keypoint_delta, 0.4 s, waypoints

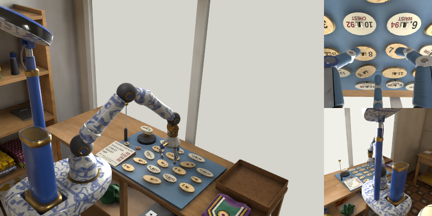R 99 1008 1471, 1 100 0, -36 0 93, 84, tips 0 -50 147, 43 25 146, -43 25 147. Base. Camera 1960, 2 43 90, 100 -4 0

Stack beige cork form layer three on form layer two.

R570525358502499494499500503t500500500i500500500m500500500 B500500500
